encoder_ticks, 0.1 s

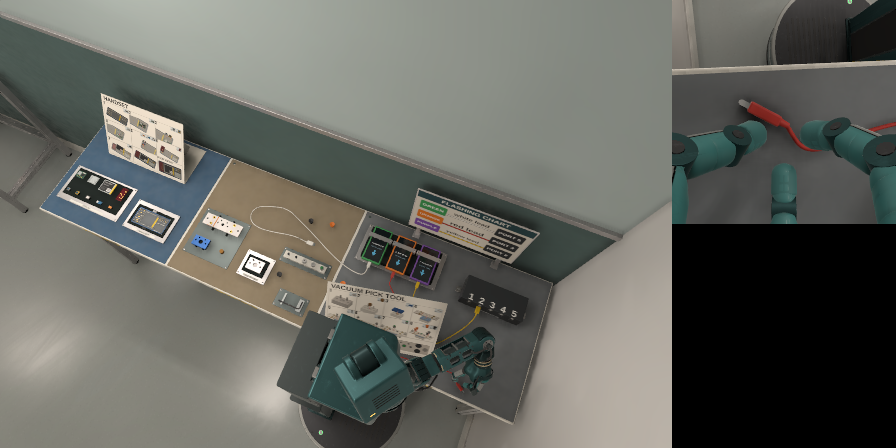R joints -48 18 73 -44 -102 -112, 362 189 46, -21 -31 -93, -83 56 0, 28, tips 0 -23 152, 19 11 153, -19 11 152. Torso joints 825. Base. Camera 53 -122 1848, -18 36 -91, 92 38 -3
1504,2258,2883,1550,885,773,28,0,-23,152,19,11,153,-19,11,152,825,0,0,2048

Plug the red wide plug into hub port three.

1507,2253,2875,1552,896,779,28,0,-23,152,19,11,153,-19,11,152,825,0,0,2048
